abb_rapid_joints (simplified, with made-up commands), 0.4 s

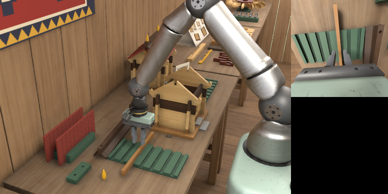R joints 14 40 14 115 -19 28 -75, 501 -22 74, 0 0 -100, 100 -1 0, 24. Torso joints 584. Base. Camera 73 950 787, 34 -83 -45, -92 -39 1
MoveAbsJ [14.2,40.3,13.9,114.6,-19.4,27.6,-75.5], v10, fine, tool0;
g_MoveTo 23.8;
Set_torso [584.3];
Set_base [0.0,0.0,0.0];

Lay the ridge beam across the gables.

MoveAbsJ [13.5,41.7,13.2,114.3,-20.0,26.4,-75.0], v30, fine, tool0;
Set_base [0.0,-0.3,0.0];
